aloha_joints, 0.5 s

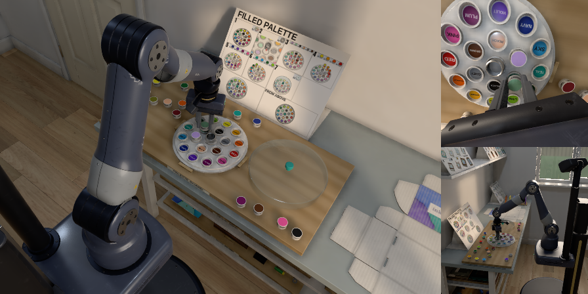R joints -7 32 91 1 57 -19, 490 53 64, 0 1 -100, -43 90 1, 26. Torso joints 418. Base. Camera -134 -400 867, 55 34 -76, 58 -81 6
[-0.117, 0.561, 1.589, 0.010, 0.994, -0.329, 0.24, 0.418, 0.000, 0.000, 0.000]

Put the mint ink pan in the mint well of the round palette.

[-0.115, 0.571, 1.601, 0.010, 0.971, -0.331, 0.00, 0.418, 0.000, 0.000, 0.000]
